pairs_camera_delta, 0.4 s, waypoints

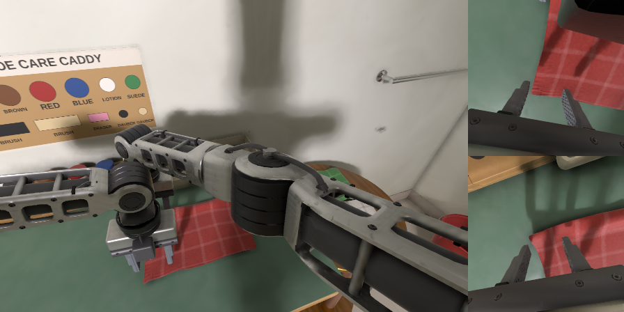R -199 143 559, -5 81 59, 96 -12 25, 54. L -166 215 464, -5 81 59, 96 -13 25, 54. Base. Head -10 37. Camera 1266, 0 -80 -60

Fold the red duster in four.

R: position x=+0 y=+7 z=+3 rotation rx=+0.5 ry=+0.3 rz=-0.4 | L: position x=+0 y=+10 z=+8 rotation rx=+0.5 ry=+0.3 rz=-0.4 | base forward=+0 left=+0 turn_left=+0.0
